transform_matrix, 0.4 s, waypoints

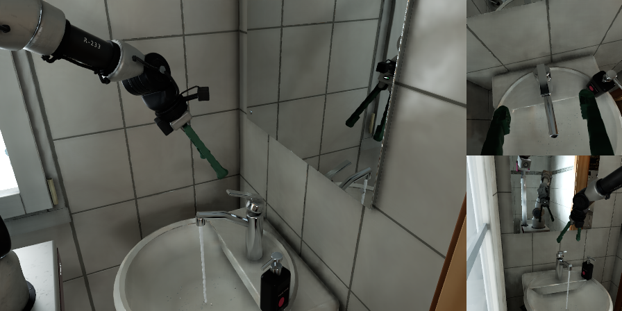R 542 41 1176, 50 -1 -86, -1 -100 1, 96. Camera 265 -700 1596, 36 81 -45, 91 -41 -1
matrix: 0.864 -0.007 0.504 0.542 -0.001 -1.000 -0.012 0.041 0.504 0.010 -0.863 1.176; gripper: 0.096

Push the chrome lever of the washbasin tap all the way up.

matrix: 0.863 -0.007 0.504 0.542 -0.001 -1.000 -0.012 0.041 0.504 0.010 -0.863 1.178
